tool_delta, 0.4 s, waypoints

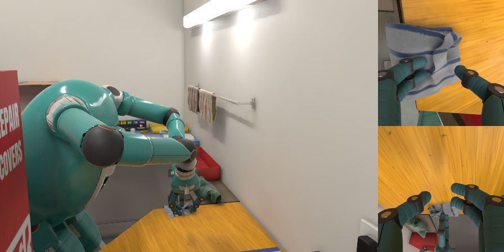R -10 476 1112, 2 92 39, -99 8 -14, 28, tips 0 -23 145, 12 22 146, -12 22 147. L -34 546 1325, 7 90 -43, 16 -44 -89, 40, tips 0 29 146, 12 -28 147, -12 -28 147. Base. Camera 1276, 0 18 98, 100 0 0

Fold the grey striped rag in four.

R500500500500500500499t500500500i500500500m500500500 L500505504500500500502t500500500i500498500m500498501 B500500500
